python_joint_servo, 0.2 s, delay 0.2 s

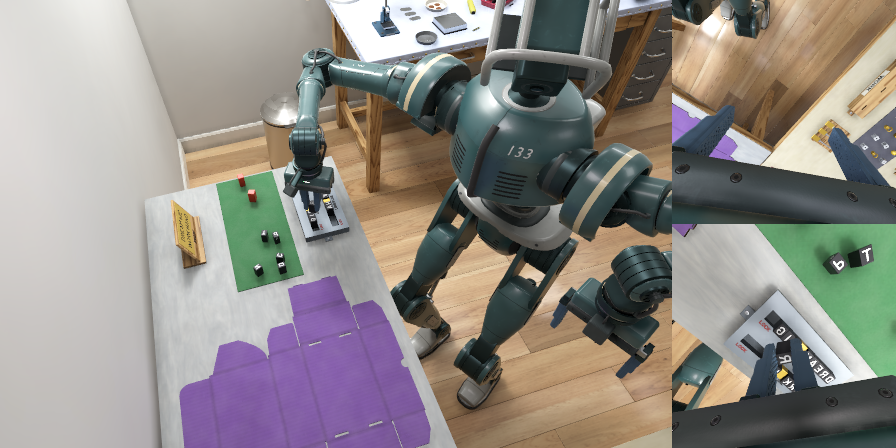R joints 54 76 -57 127 -98 93 12, 347 -319 79, 1 0 -100, 59 -81 1, 17. L joints 15 109 4 128 117 -94 37, 292 356 240, 0 0 -100, 0 100 0, 110. Torso joints 394. Base. Camera 835 390 1031, -40 -50 -77, -75 66 -4
right.servo_j([0.950, 1.333, -1.000, 2.210, -1.711, 1.621, 0.206])
right.gripper.move(0.017)
left.servo_j([0.265, 1.905, 0.071, 2.235, 2.039, -1.632, 0.647])
left.gripper.move(0.110)
torso.move(0.394)
base.move(0.000, 0.000, 0.000)

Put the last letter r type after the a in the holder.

right.servo_j([0.919, 1.377, -1.008, 2.370, -1.713, 1.599, -0.144])
right.gripper.move(0.009)
